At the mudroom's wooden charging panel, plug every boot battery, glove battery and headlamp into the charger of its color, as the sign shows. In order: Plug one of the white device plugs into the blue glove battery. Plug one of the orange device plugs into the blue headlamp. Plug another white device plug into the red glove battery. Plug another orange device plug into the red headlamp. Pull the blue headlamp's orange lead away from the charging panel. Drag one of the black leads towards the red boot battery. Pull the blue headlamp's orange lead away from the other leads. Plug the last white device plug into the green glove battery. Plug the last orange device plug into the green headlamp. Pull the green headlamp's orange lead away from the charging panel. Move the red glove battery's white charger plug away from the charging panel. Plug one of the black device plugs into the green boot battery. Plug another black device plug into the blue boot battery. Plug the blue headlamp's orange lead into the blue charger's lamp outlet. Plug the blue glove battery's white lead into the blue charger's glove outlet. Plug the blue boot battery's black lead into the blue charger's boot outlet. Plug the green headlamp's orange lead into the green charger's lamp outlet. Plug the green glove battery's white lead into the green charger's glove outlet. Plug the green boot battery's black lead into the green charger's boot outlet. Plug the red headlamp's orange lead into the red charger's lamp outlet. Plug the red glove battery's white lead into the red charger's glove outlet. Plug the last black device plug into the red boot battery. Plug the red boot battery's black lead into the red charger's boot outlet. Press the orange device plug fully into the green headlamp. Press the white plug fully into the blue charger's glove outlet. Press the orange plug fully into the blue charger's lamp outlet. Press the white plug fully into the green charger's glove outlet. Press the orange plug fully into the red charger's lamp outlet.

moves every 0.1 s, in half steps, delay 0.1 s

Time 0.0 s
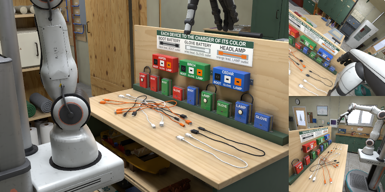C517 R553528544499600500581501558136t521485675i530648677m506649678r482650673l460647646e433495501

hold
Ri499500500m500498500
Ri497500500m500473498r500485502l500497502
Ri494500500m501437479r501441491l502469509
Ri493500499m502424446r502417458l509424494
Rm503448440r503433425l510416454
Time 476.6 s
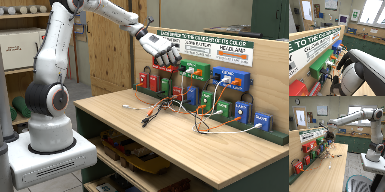C517 R531583640538590523569490428012t524543654i525591657m509562605r486557593l469555585e431501560

R482500483487466494500
R482500483487464494500
R481502482487464494500
R481502482489466495500
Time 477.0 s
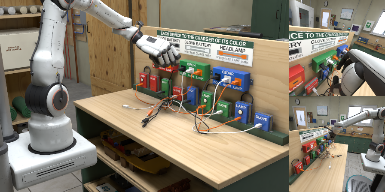C517 R527584638536590524585480451012t524543654i525591657m509562605r486557593l469555585e426497550

R481504482489466495500
R482504483489464495500
R481504482487464494500
R481502482487466494500
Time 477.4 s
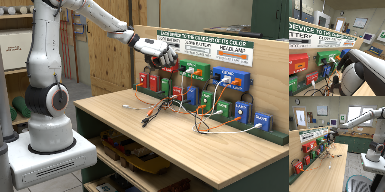C517 R523585634533591524593473477012t524543654i525591657m509562605r486557593l469555585e421495540

R480504484490466493500
R480504484490464493500
R479506481490464493500
R479506481489466495500
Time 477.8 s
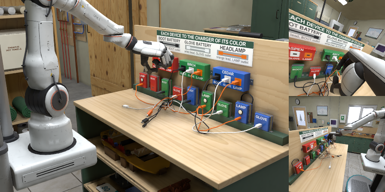C517 R518586631531592525594467505012t524543654i525591657m509562605r486557593l469555585e416494531

R478506483489464495500
R478508485490464493500
R480510484488466492500
R481514485487466494500
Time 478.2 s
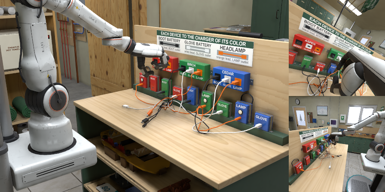C517 R513589628529593524587464533012t524543654i525591657m509562605r486557593l469555585e410495525

R482516488488466497500
R483520489488464497500
R485522490486464495500
R488524492485466497500
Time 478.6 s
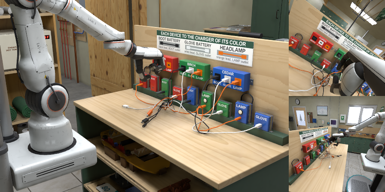C517 R509593626526594522573466559012t524543654i525591657m509562605r486557593l469555585e408495523

R491526496487466498500
R494526498487466498500
R497526501488466499500
R499526502487466501500
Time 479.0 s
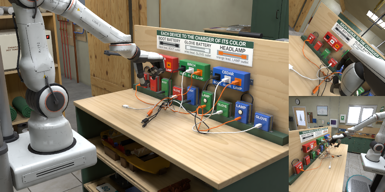C517 R508599625523596518555472579012t524543654i525591657m509562605r486557593l469555585e411494527

R501526503487466501500
R498526503489466502500
R498526503489466502500
R501524503490466501500
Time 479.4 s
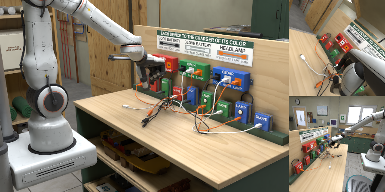C517 R507605626518597514533481593012t524543654i525591657m509562605r486557593l469555585e418494533

R501526503492466502500
R498524503492464502500
R498524503492464502500
R498522503491466503500
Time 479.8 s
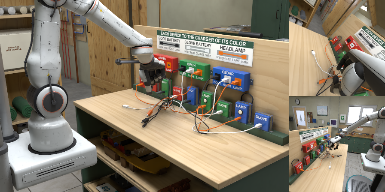C517 R507611627514598511507488599012t524543654i525591657m509562605r486557593l469555585e427495539

R499524502491466503500
R499522502493464503500
R497522501493464503500
R497522501493466503500
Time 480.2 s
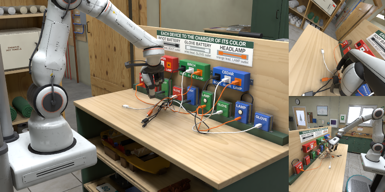C517 R506616627510599508480494598012t524543654i525591657m509562605r486557593l469555585e437498544

R497522501494464501500
R497520501494464501500
R496520502495464504500
R496520502495464504500
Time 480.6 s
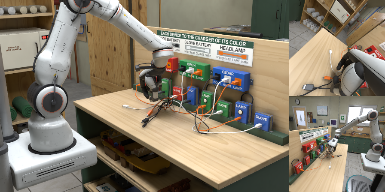C517 R505621628507600505454498589012t524543654i525591657m509562605r486557593l469555585e446502550

R496520499494468501500
R496510499497480501500
R498502499
hold
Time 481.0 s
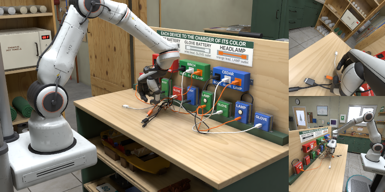C517 R505624628505600504440500580012t524543654i525591657m509562605r486557593l469555585e451505554

hold
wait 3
R497498501
hold
hold
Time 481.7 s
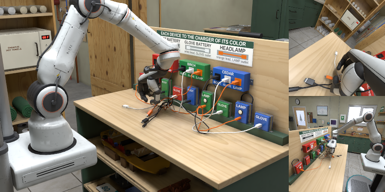C517 R505624628505600504441500581012t524543654i525591657m509562605r486557593l469555585e451505554

hold
R500516493512498508500
R503534488523498513500
R506546484528500516500
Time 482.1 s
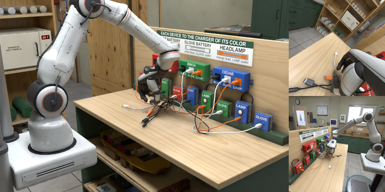C517 R504626628501600509440493580012t524543654i525591657m509562605r486557593l469555585e455507554

R505542486529500515500
R502526489518498510500
R501508496
R498498499500500500500
